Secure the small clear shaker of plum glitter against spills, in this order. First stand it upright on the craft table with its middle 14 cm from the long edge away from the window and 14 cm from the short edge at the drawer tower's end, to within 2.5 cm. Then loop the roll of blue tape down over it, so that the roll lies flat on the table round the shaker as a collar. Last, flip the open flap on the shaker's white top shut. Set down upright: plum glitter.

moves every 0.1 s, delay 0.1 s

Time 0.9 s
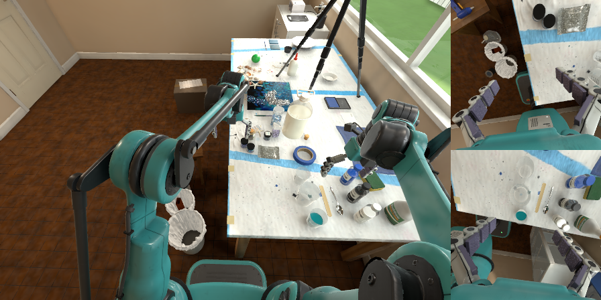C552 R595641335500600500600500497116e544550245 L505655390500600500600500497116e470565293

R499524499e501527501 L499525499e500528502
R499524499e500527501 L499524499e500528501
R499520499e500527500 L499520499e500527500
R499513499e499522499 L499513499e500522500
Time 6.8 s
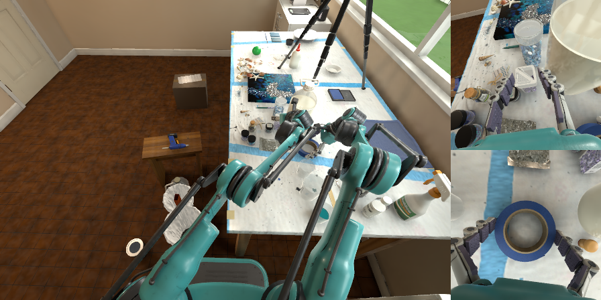C552 R601694405460591512529500596116e580596312 L569676442493564576600500509054e507614312

hold
hold
hold
R499497499500500500494 L499497499500500500495
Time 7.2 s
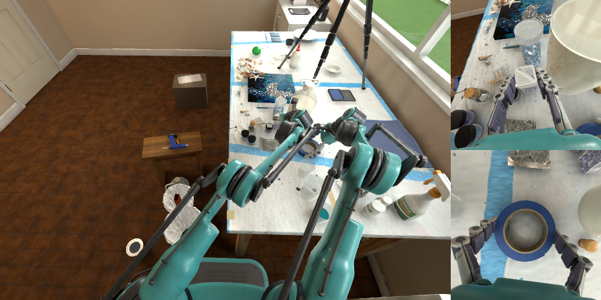C552 R601694405460591512529500596108e580596312 L570676442493564576600500509040e507613312

R499490499 L499492498
R499481499 L499484497
R499467497500498500500 L499472495
R499456495500496500500 L499463491
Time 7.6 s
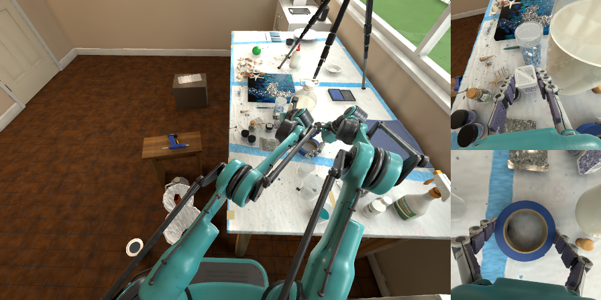C552 R601691405459591512529500596108e579595311 L569674441493565576600500509040e507612311

R499447491500492500500 L498459482
R499444488500488500500 L496461471
R498445486500485500500 L495469464
R498451485500484500500 L494478462
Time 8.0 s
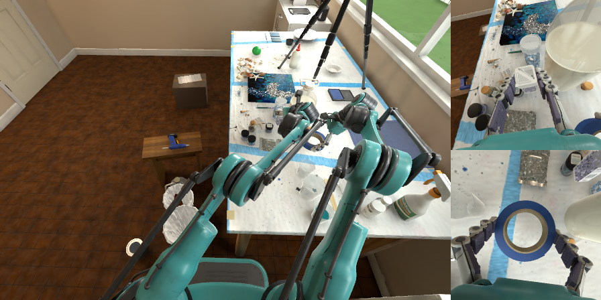C552 R601675403459591508519500598108e578589308 L569662435493564576600499509040e505602308

R498461487500487500500 L495487468
R498472490500490500500 L496492476
R499483494 L497495486
R499491497500497500500
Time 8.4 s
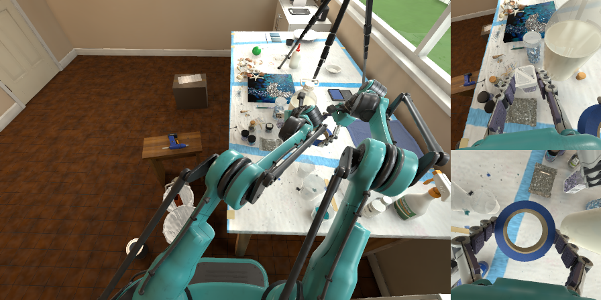C552 R601663399458591502505500600108e577585306 L568658426493564576600500509040e503590301

L498497497
R499497499
hold
hold
L496498489500501500500
